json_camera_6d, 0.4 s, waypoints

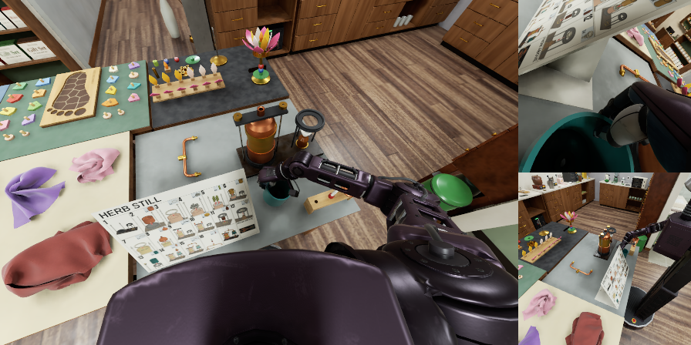R 27 53 667, -1 47 88, -98 -16 8, 0, tips 12 34 104, 19 44 105, 5 44 105, -8 34 49, -18 33 44. Base. Camera 716, 0 -47 -88
{"arm": {"position": [0.027, 0.053, 0.667], "rotation": [-0.183, 0.868, -0.461, -0.983, -0.164, 0.080], "gripper": 0.000, "thumb": [0.012, 0.034, 0.104], "index": [0.019, 0.044, 0.105], "middle": [0.005, 0.044, 0.105], "ring": [-0.008, 0.034, 0.049], "little": [-0.018, 0.033, 0.044]}, "base": [0.000, 0.000, 0.000]}

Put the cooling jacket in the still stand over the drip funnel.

{"arm": {"position": [0.027, 0.051, 0.663], "rotation": [-0.182, 0.868, -0.463, -0.983, -0.162, 0.083], "gripper": 0.000, "thumb": [0.018, 0.068, 0.085], "index": [0.016, 0.028, 0.097], "middle": [0.004, 0.028, 0.095], "ring": [-0.009, 0.035, 0.048], "little": [-0.018, 0.034, 0.043]}, "base": [0.000, 0.000, 0.000]}
